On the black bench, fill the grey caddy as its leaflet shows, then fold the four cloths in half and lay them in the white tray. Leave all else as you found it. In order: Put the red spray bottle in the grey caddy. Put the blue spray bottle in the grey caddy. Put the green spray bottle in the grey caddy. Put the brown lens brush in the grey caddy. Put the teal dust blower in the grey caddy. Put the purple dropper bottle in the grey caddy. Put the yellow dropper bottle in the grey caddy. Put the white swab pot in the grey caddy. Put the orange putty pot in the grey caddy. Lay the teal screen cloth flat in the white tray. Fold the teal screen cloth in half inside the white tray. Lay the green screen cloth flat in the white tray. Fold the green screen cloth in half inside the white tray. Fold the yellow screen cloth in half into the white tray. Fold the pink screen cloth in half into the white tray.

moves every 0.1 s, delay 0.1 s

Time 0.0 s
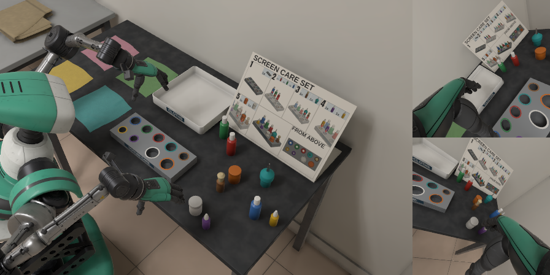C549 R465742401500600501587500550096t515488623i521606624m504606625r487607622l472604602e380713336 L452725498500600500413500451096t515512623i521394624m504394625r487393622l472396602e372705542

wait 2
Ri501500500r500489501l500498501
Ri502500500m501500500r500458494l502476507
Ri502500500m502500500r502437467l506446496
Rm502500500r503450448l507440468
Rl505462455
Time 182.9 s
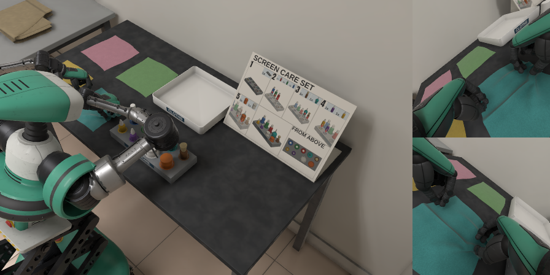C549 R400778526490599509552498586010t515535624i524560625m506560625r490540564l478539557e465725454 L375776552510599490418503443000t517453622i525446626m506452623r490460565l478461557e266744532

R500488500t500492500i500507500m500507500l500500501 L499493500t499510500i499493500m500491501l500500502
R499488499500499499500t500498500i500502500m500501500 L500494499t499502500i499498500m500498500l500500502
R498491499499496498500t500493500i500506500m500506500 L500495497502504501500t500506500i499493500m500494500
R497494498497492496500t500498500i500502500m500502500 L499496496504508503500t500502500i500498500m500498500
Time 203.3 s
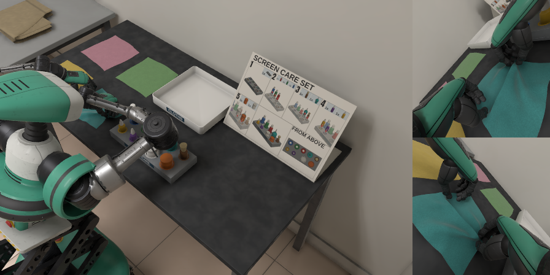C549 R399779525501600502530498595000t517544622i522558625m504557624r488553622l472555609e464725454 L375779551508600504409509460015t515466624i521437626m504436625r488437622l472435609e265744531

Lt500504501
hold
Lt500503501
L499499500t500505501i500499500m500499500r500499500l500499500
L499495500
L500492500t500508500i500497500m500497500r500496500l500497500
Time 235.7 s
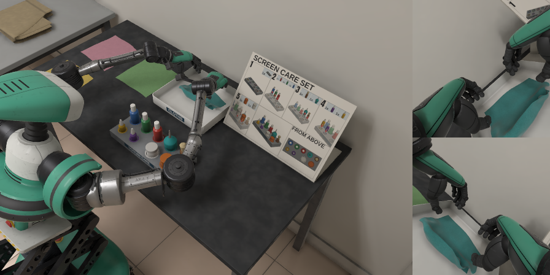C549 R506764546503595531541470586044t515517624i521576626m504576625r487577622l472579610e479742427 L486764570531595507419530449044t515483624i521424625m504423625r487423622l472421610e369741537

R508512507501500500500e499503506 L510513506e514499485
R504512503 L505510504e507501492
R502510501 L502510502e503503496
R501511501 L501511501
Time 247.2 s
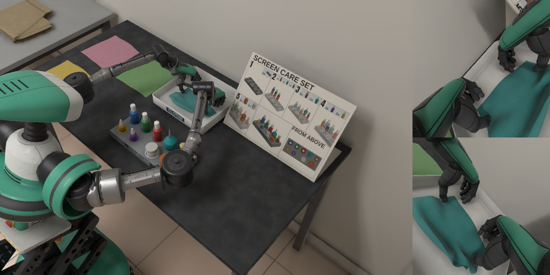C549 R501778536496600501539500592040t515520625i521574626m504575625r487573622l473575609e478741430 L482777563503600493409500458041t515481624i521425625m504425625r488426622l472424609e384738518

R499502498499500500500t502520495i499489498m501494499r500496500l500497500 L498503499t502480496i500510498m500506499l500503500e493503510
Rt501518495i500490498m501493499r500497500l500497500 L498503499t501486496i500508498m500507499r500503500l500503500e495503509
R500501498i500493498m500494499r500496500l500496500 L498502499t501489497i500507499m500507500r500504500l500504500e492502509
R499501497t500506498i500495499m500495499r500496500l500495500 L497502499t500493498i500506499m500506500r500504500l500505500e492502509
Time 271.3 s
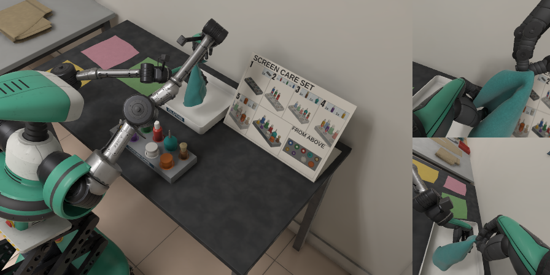C549 R493718534498600507469493595000t515544622i521557625m504555624r487553622l472555609e450708459 L496751538582547468463500407013t515466624i521440625m504437625r488441621l472439609e365745541

Lt500499500i500501500m500502500r500499500l500499500
Lt500497499m500501500r500501500l500501500
Lt501492498i500503499m500501500r500501500
Lt502483494i500509497m500504498r500503500l500502500
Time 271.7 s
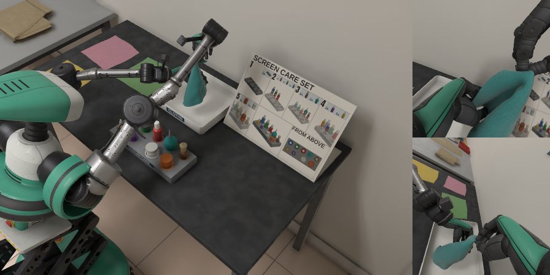C549 R493718534498600507469493595000t515544622i521557625m504555624r487553622l472555609e450708459 L496751538582547468463500407009t515464623i521441625m504439625r488441622l472439609e365745541

Lt499503502i500500501m500501501r500501500
Lt499506503i500499502m500503501
Lt499508503i500497501m500500501
Lt501494498i500504498m500502499r500504500l500504500
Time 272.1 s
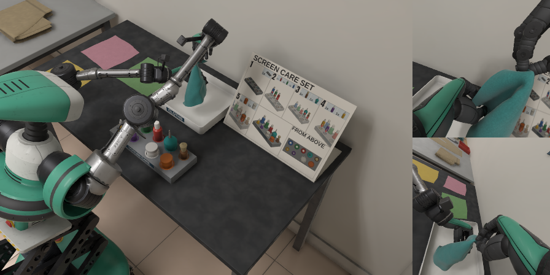C549 R493718534498600507469493595000t515544622i521557625m504555624r487553622l472555609e450708459 L496751538582547468463500407005t515462624i521443626m504441625r488443622l472441609e365745541

Lt501487495i500508497m500503498
Lt500496500i500504500m500504500r500505500l500504500
Lt499501502r500505500l501505500
Lt500506502i500497501m500503501r500505500l500505500
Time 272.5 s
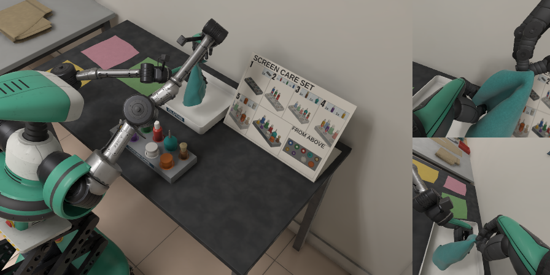C549 R493718534498600507469493595000t515544622i521557625m504555624r487553622l472555609e450708459 L496751538582547468463500407000t515458623i521445625m504445625r488448622l472446609e365745541

Lm500504500r500504500l500505500
Lm500505500
Lm500505500
Lm500505500
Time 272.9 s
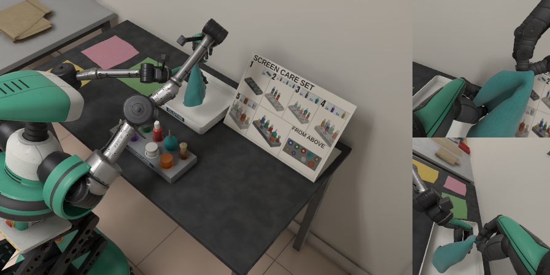C549 R493718534498600507469493595000t515544622i521557625m504555624r487553622l472555609e450708459 L496751538582547468463500407002t515463625i521443626m504450625r487453622l472451609e365745541

Lt501491497i499505498m500500499r500499500l501498500
Lt502483494i499509497m501501498l501499500
Lt502478491i499512495m501503497l500499500
Li499510497
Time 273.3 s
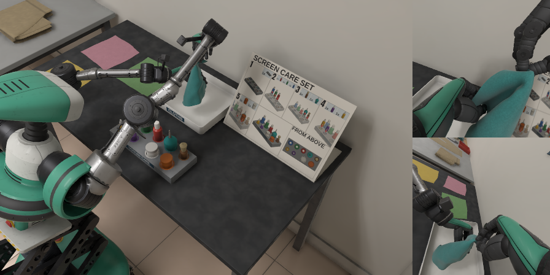C549 R493718534498600507469493595000t515544622i521557625m504555624r487553622l472555609e450708459 L496751538582547468463500407000t516457623i521446625m504451624r488452622l473450609e365745541

Lm500504498
Lr500501500
hold
Lt502484493
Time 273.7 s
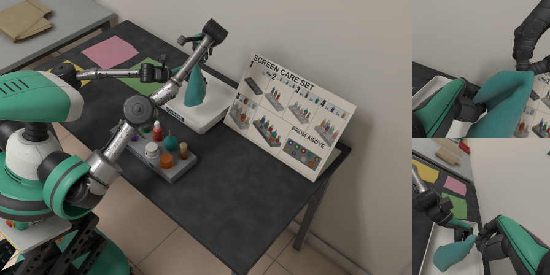C549 R493718534498600507469493595000t515544622i521557625m504555624r487553622l472555609e450708459 L496751538582547468463500407000t515455622i520446625m504452624r487452622l472450609e365745541

hold
hold
Li500510496
hold
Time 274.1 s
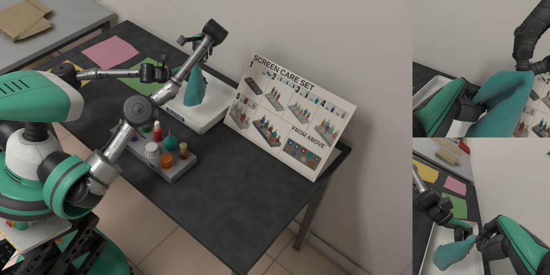C549 R493718534498600507469493595000t515544622i521557625m504555624r487553622l472555609e450708459 L496751538582547468463500407000t515455623i520446625m504452624r487453622l472450609e365745541

hold
hold
hold
hold
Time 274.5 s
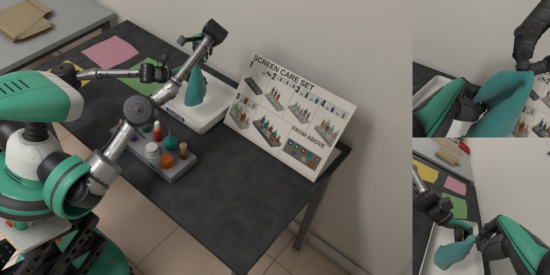C549 R493718534498600507469493595000t515544622i521557625m504555624r487553622l472555609e450708459 L496751538582547468463500407000t516455622i521446625m504452624r487453622l472450609e365745541

hold
hold
hold
hold
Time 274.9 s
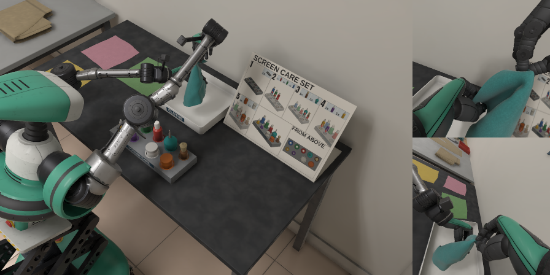C549 R493718534498600507469493595000t515544622i521557625m504555624r487553622l472555609e450708459 L496751538582547468463500407000t516455622i521446625m504452624r487453622l472450609e365745541

hold
hold
hold
hold
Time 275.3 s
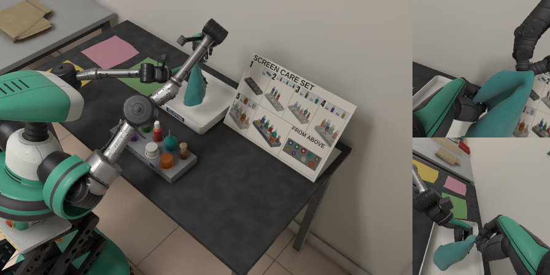C549 R493718534498600507469493595000t515544622i521557625m504555624r487553622l472555609e450708459 L496751538582547468463500407000t516455622i521446625m504452624r487453622l472450609e365745541

hold
hold
R500500500e510504495
R501500501500502500500e523511485 L498499501500500501500e499496501
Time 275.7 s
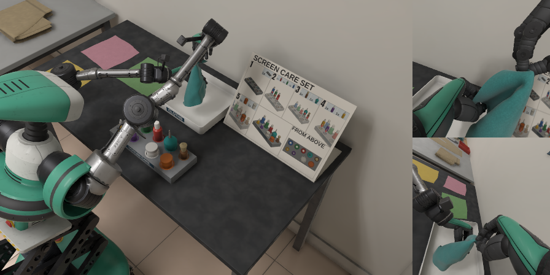C549 R493718535498600507469493595000t515544622i521557625m504555624r487553622l472555609e450708459 L496751538582547468463500407000t516455622i521446625m504452624r487453622l472450609e365745541

R502502499500504501500 L497498503500501502500e497494502
R501506498499506501500 L495495504501502502500
R501506498500508501500 L493496504502503503500
R502505498500509502500 L492496505502503503500
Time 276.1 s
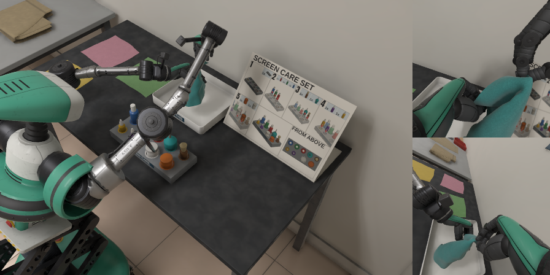C549 R493719534497600506474493596000t515545622i521557625m504555624r487553622l472555609e461713451 L495750539581549467462500408000t516455622i521446625m504452624r487453622l472450609e364744542

R503505498500509502500 L493496506502503504500
R502504499500508502500 L493496505502503504500
R501503499500506501500 L493495505502503504500
L492495505501502504500
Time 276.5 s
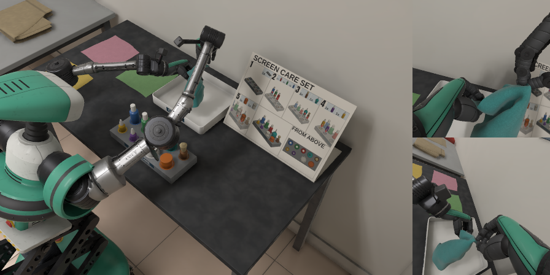C549 R494721534495600506488493599000t515545622i521557625m504555624r487553622l472555609e466717445 L492749542576555465457501409000t516455622i521446625m504452624r487453622l472450609e361742543

L493496505501502504500
L493496505502503503500
L493496505502503503500
L493496505502503504500
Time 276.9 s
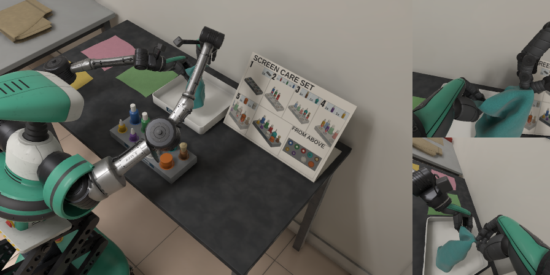C549 R494721534496600507489493599000t515545622i521557625m504555624r487553622l472555609e467718444 L489747544572559464454501411000t516454622i521445625m504452624r487453622l472450609e360740544

L493496505502503504500
L494497504501502503500e497493501
Re500504501 L496497503501501502500
L498498501
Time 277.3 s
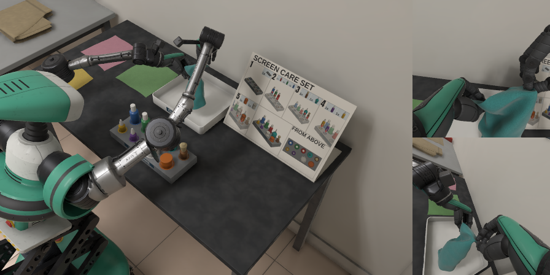C549 R494721534496600507489493599000t515545622i521557625m504555624r487553622l472555609e467718444 L486746546568564463451500413000t516454622i521445625m504452624r487453622l472450609e358738545

R500501500
hold
hold
hold
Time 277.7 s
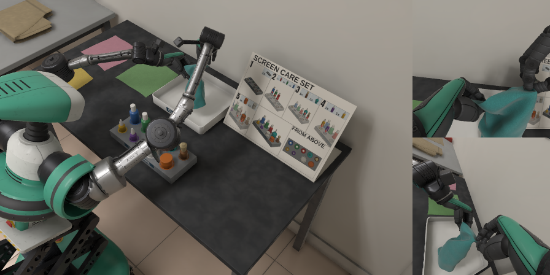C549 R494722534495600507489493599000t515545622i521557625m504555624r487553622l472555609e467718445 L486746546567564463451500413000t516454622i521445625m504452624r487453622l472450609e358738545

hold
hold
hold
L499499500
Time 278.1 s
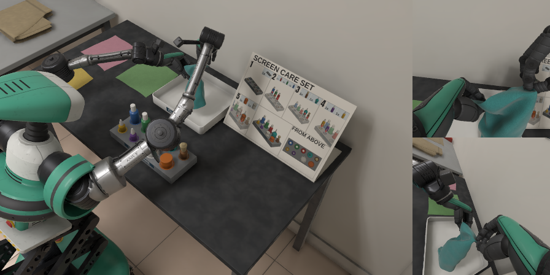C549 R494722534495600507489493599000t515545622i521557625m504555624r487553622l472555609e467718445 L486746546567564463451500413000t516454622i521445625m504452624r487453622l472450609e358738545

hold
hold
hold
hold
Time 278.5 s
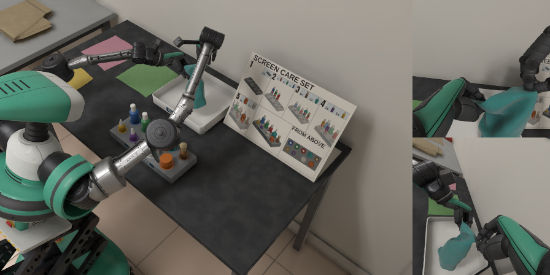C549 R494722534496600507489493599000t515545622i521557625m504555624r487553622l472555609e467718445 L485746546567564463451500413000t516454622i521445625m504452624r487453622l472450609e358738545

hold
hold
hold
hold
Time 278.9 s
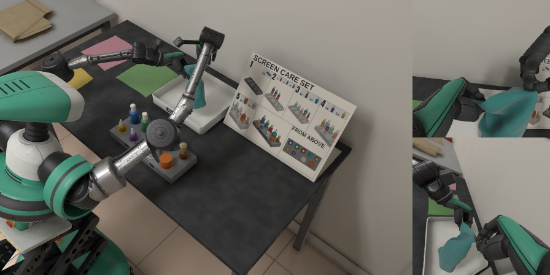C549 R494722534496600507489493599000t515545622i521557625m504555624r487553622l472555609e467718445 L485746547567564463451500413000t516454622i521445625m504452624r487453622l472450609e358738545

hold
R500500500500502500500 L499498501501502501500
R501500500501503500500 L498495502503504502500
R502501500501505501500 L496492504505506503500
R502502499501506501500 L496490505506507504500
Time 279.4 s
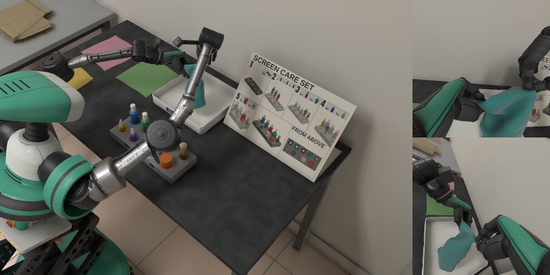C549 R495722534496600507492492599000t515545622i521557625m504555624r487553622l472555609e468719444 L485745547564567462448502415000t516454622i521445625m504452624r487453622l472450609e358737545

R502502500501507501500 L495489506506507504500
R503502500502507500500 L495490506507507504500
R503502500501507500500 L495490507507508504500
R503502500501507501500 L495490507507508504500
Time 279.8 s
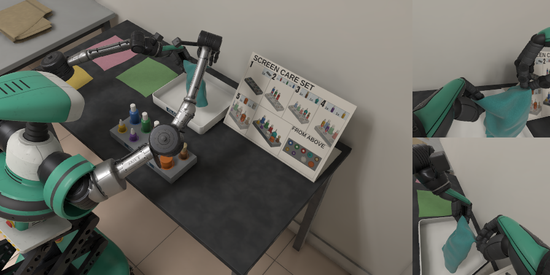C549 R496723534496599510502490600000t515545622i521557625m504555624r487553622l472555609e470721441 L483741550556574463439506421000t516454622i521445625m504452624r487453622l472450609e359735544

R502501500501507501500 L495490506507508504500
R502502500502507501500 L496490506507507504500
R503502500502507500500 L497490505507507504500
R503502500502507500500 L497490505507506504500
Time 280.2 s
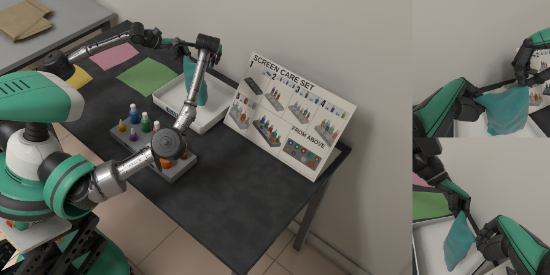C549 R497724534495599512511489599000t515545622i521557625m504555624r487553622l472555609e471722438 L481738553548580464431510428000t516454622i521445625m504452624r487453622l472450609e361732542

R502502501503506501500 L498491504509505504500
R503504500504506501500 L498492503510504503500
R503504501504506501500 L499493503510503503500
R503504501504506501500 L499494502510503503500
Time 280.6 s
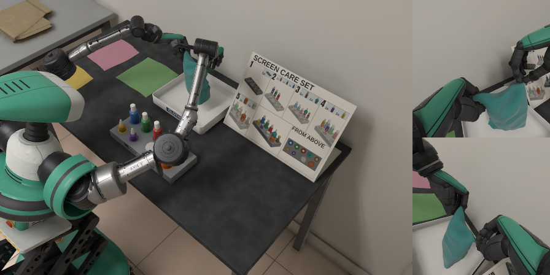C549 R498725535495598517522485596000t515545622i521557625m504555624r487553622l472555609e473724435 L479734555541587472424515436000t516453622i521445625m504452624r487453622l472450609e363728540

R502503501504506501500 L499493502510503503500
R503504500504506501500 L499492503510503503500
R503504501504506501500 L500492502510503503500
R503504501504506501500 L500493502511503502500e502489495
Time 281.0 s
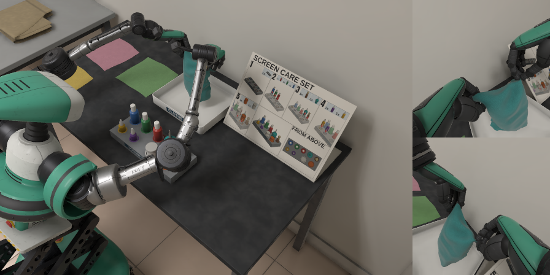C549 R500727535496597523531480593000t515545622i521557625m504555624r487553622l472555609e475726432 L479731557535592484421520443000t516453622i521445625m504452624r487453622l472450609e365725537

R502503501504506501500 L500493503511503502500e502490495
R502503501504505501500 L499493502510503503500
R502505501503504501500 L499497502508503503500
R503502501503504501500 L500496502506502501500
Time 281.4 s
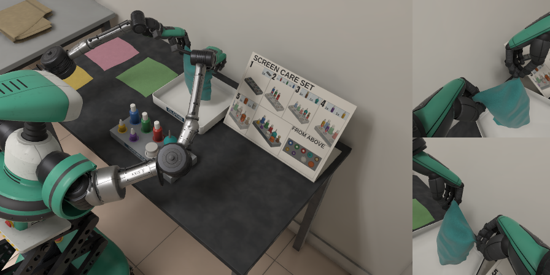C549 R501729536496596528538475589000t515545622i521557625m504555624r487553622l472555609e476728428 L479729558531595496417525450000t515453622i521445625m504452624r487453622l472450609e366722535

hold
hold
R499499500
hold
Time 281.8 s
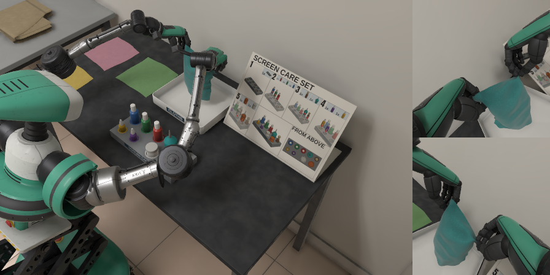C549 R501729536496595530541474587000t515545622i521557625m504555624r487553622l472555609e477729427 L479728559531595500417527452000t515453622i521445625m504452624r487453622l472450609e366721534

hold
hold
hold
hold
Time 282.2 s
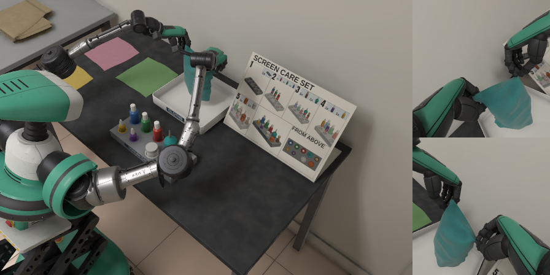C549 R501729537496595530541474587000t515545622i521557625m504555624r487553622l472555609e477729427 L479728559531595500417527452000t515453622i521445625m504452624r487453622l472450609e366721534

hold
hold
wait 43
R499499499500501499500 L499501500500499501500
R500499499499502499500 L498502501501498501500
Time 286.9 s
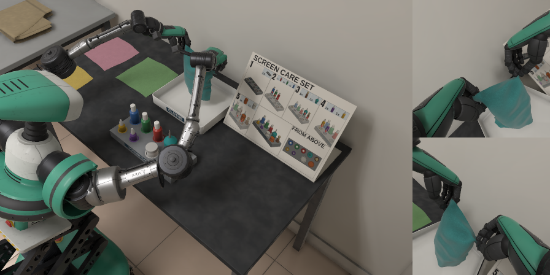C549 R501729537496595530541474587000t515545622i521557625m504555624r487553622l472555609e477729427 L479728559531595499417527452000t515453622i521445625m504452624r487453622l472450609e366721534

R500499500499503498500 L498504502501497500500
R500499500499504498500 L497505502501495500500
R500498500499504497500 L496506502501495500500
R500498499499504497500 L496506502501495500500
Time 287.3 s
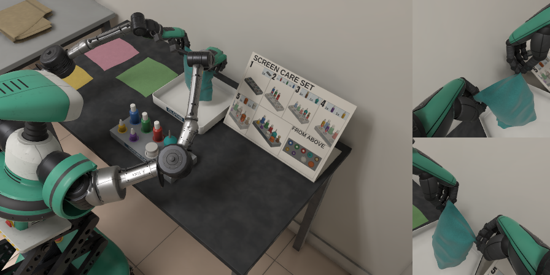C549 R502729536500596529545474586000t515545622i521557625m504555624r487553622l472555609e477728427 L478731560530595502419527447000t516453622i521445625m504452624r487453622l472450609e365722535

R500499499499504498500 L496506503501495500500
R500499499500504498500 L497506502501495501500
R500499499500503498500 L497505501501496501500
R501499499499503499500 L498503501501497500500
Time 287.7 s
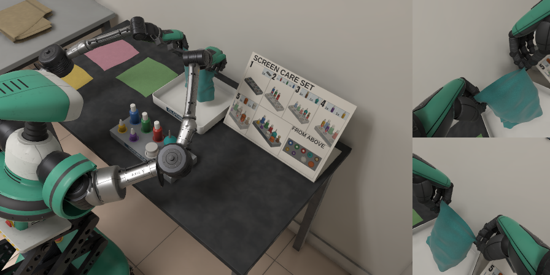C549 R502728536505596528548473583000t515545622i521557625m504555624r487553622l472555609e476727427 L476733561529596506423527442000t516453622i521445626m504452624r487453622l472450609e363722537

L499501501500498500500
hold
hold
hold
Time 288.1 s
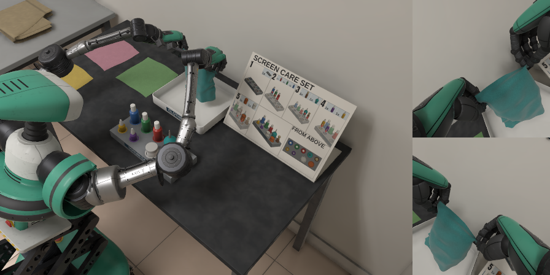C549 R502729536506596527550473583000t515545622i521557625m504555624r487553622l472555609e476727427 L476734561529596507424527441000t516453622i521445626m504452624r487453622l472450609e363722537

hold
L499499500
L499498500
hold
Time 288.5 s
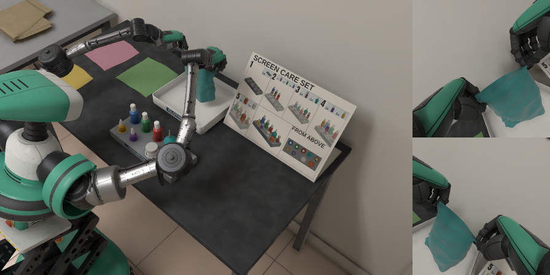C549 R502728536506596527550473583000t515545622i521557625m504555624r487553622l472555609e476727427 L476734561529596507424527441000t516453622i521445626m504452624r487453622l472450609e363722537

hold
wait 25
R502500503501500499500 L502500503501500499500
R505500506503500497500 L505500506503500498500
R509501510504500496500 L509501510504500497500
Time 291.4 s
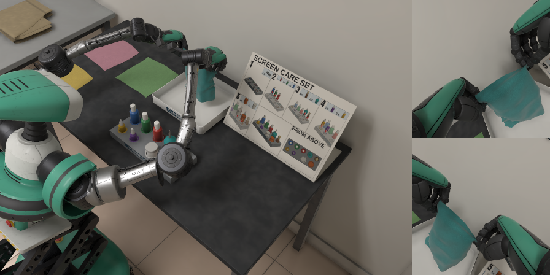C549 R502728537507596528550473582000t515545622i521557625m504555624r487553622l472555609e476727427 L476734562529595507424528441000t516453622i521445626m504452624r487453622l472450609e363722537

R512501512505500496500 L512501513505500495500
R513501514505500495500 L513502514505500495500
R513501514505500495500 L513502514505500495500
R513501514506500495500 L513501514506499495500
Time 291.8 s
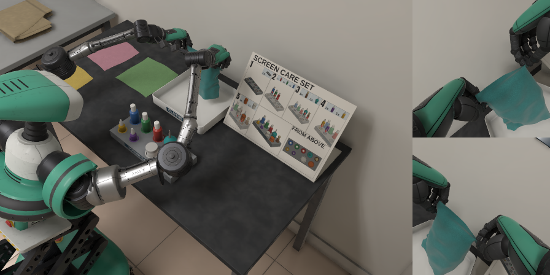C549 R507729541511594533548466581000t515545622i521557625m504555624r487553622l472555609e476729430 L481734566534593513426535443000t516453622i521445626m504452624r487453622l472450609e366724536

R513501513506500495500e500503505 L512501513506499495500
R512502512506500495500e500502503 L512502513506500495500e506504495
R510504511505500495500 L510505512505500495500e504503497
R506504507504500496500 L506503507504500496500
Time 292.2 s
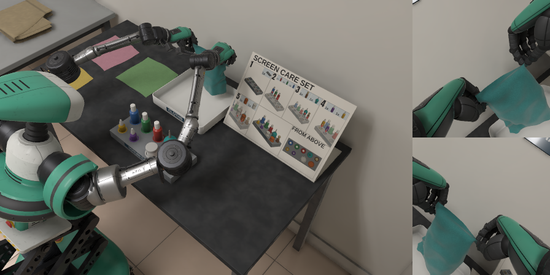C549 R512730547518590540545456578000t515545622i521557625m504555624r487553622l472555609e476730432 L486735572540590520429544445000t516453622i521445626m504452624r487453622l472450609e369727533

R502508501 L501508501
R499510498 L499510499
R497511496 L497511497
R495512494 L495511495
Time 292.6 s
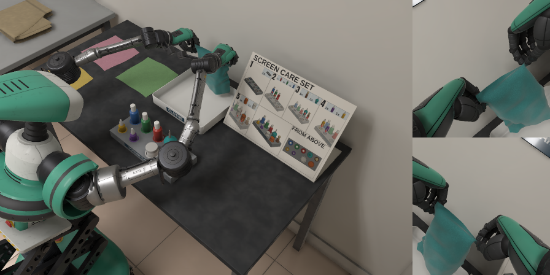C549 R515733550522587544543451576000t515545622i521557625m504555624r487553622l472555609e476732431 L489738575544587524430549448000t516453622i521445626m504452624r487453622l472450609e369728534

R493511492499500501500 L493510492499500500500
R491510491499500502500 L491509490498500501500
R491510489498500502500 L490509489498500502500
R490510489498500502500 L490509489498500502500
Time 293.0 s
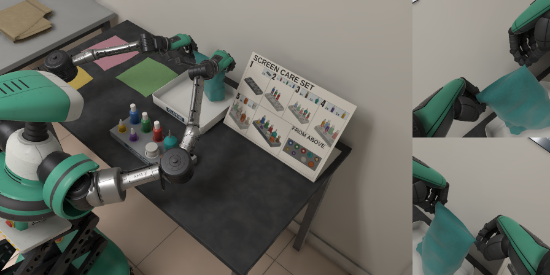C549 R512738547521588543544452576000t515545622i521557625m504555624r487553622l472555609e478734427 L486743572543587523430548447000t516453622i521445626m504452624r487453622l472450609e364729539

R490510489498500502500 L490509489498500502500
R490509489498500502500 L490509489498500502500e490499507
R490509489498500502500 L490508488498500502500e490498506
R490509488498500502500 L490508489498500502500e489500506
